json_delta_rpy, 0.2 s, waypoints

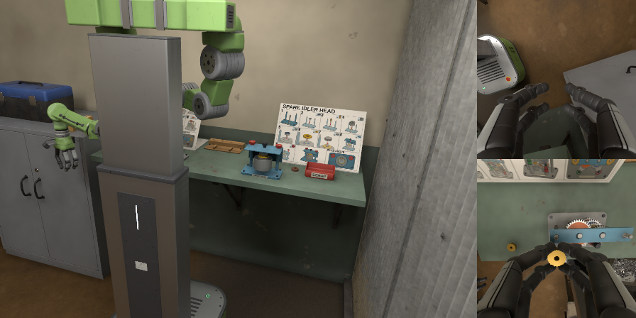R 378 254 161, 0 0 -100, 0 -100 0, 3, tips 19 -9 146, 18 10 146, -18 10 146, -18 -9 146. L 146 571 -12, 0 0 -100, 34 94 0, 24, tips 19 20 146, 18 -20 147, -18 -20 147, -18 19 147. Base. Camera -989 -559 626, 89 25 -37, 28 -96 4

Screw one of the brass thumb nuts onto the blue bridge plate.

{"right": {"position": {"x": 0.3, "y": 0.7, "z": -0.7}, "rotation": {"roll": 0.1, "pitch": 0.0, "yaw": 0.0}, "grip": 0.00, "thumb": {"thumb_x": 0.0, "thumb_y": 3.2, "thumb_z": -1.1}, "index": {"index_x": 0.0, "index_y": -4.1, "index_z": -1.2}, "middle": {"middle_x": 0.0, "middle_y": -4.2, "middle_z": -1.2}, "ring": {"ring_x": 0.0, "ring_y": 3.5, "ring_z": -2.0}}, "left": {"position": {"x": -0.3, "y": 0.4, "z": -0.3}, "thumb": {"thumb_x": -0.8, "thumb_y": 0.2, "thumb_z": 0.2}, "index": {"index_x": 0.0, "index_y": -0.1, "index_z": -0.1}, "middle": {"middle_x": 0.0, "middle_y": -0.2, "middle_z": 0.3}, "ring": {"ring_x": 0.0, "ring_y": 0.4, "ring_z": 0.3}}, "base": {"forward": 0.1, "left": 0.2, "turn_left": 0.0}}
